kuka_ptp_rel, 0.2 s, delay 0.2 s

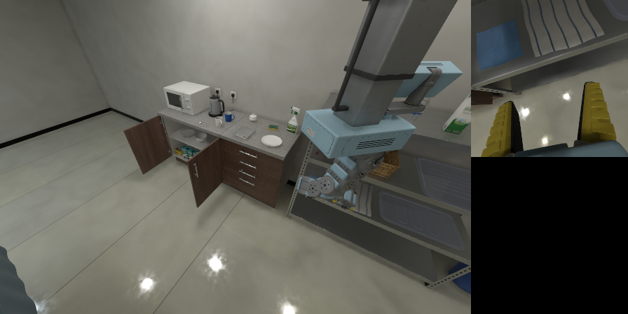R joints -4 -9 -30 33 -17 -27 102, 430 157 699, 40 37 -84, 68 -73 0, 92. Torso joints 274. Base. Camera -541 -491 1816, 15 77 -62, 98 -19 0

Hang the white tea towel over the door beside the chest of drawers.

PTP_REL {A1 0.24, A2 0.00, A3 0.11, A4 0.01, A5 0.13, A6 -0.06, A7 -0.10}
SET_base({forward 20.2, left -21.5, turn_left 2.72})
